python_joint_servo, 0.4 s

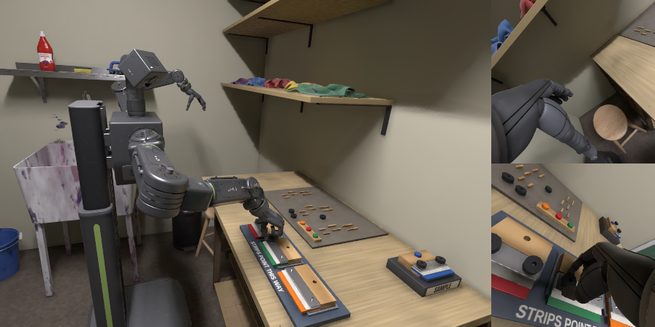R joints 99 93 -117 123 45 -54 64, 433 -418 58, 0 0 -100, 95 -31 0, 11, tips 10 22 105, 16 54 105, 6 38 59, -8 35 52, -19 34 47. L joints 38 119 -15 109 115 -70 10, 379 448 372, 0 0 -100, -100 0 0, 81, tips 13 10 103, 18 -89 104, 3 -90 105, -11 -90 102, -24 -88 86. Torso joints 665. Base. Camera 27 -1065 559, 39 87 -31, 92 -40 6
right.servo_j([1.728, 1.628, -2.041, 2.140, 0.793, -0.942, 1.115])
right.gripper.move(0.011)
right.move_thumb(0.010, 0.022, 0.105)
right.move_index(0.016, 0.054, 0.105)
right.move_middle(0.006, 0.038, 0.059)
right.move_ring(-0.008, 0.035, 0.052)
right.move_little(-0.019, 0.034, 0.047)
left.servo_j([0.666, 2.076, -0.261, 1.894, 2.005, -1.215, 0.172])
left.gripper.move(0.081)
left.move_thumb(0.013, 0.010, 0.103)
left.move_index(0.018, -0.089, 0.104)
left.move_middle(0.003, -0.090, 0.105)
left.move_ring(-0.011, -0.090, 0.102)
left.move_little(-0.024, -0.088, 0.086)
torso.move(0.665)
base.move(0.000, 0.000, 0.000)

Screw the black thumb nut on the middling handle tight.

right.servo_j([1.728, 1.628, -2.041, 2.140, 0.794, -0.943, 1.115])
right.gripper.move(0.016)
right.move_thumb(0.013, 0.018, 0.104)
right.move_index(0.012, 0.058, 0.105)
right.move_middle(0.006, 0.038, 0.058)
right.move_ring(-0.008, 0.035, 0.051)
right.move_little(-0.018, 0.034, 0.047)
